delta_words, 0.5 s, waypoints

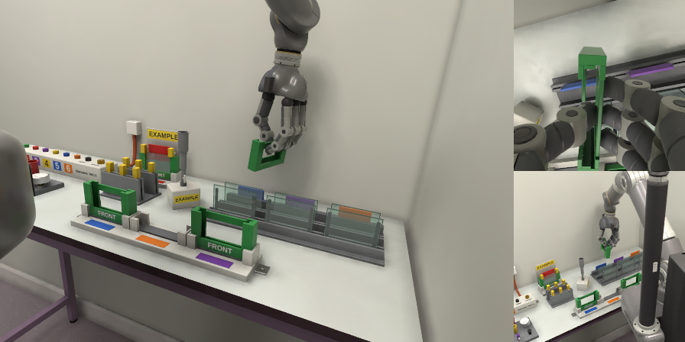R 52 145 707, -7 100 6, 78 9 -62, 0, tips 0 -12 175, 30 10 178, 0 10 178, -30 10 178. Camera 328, 2 30 95, 100 -7 0

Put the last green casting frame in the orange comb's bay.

R left 120 up 24 near 58 tipnear 1 ccw 55 tipright 1 open 1t500518491i500489495m500491497r500490496
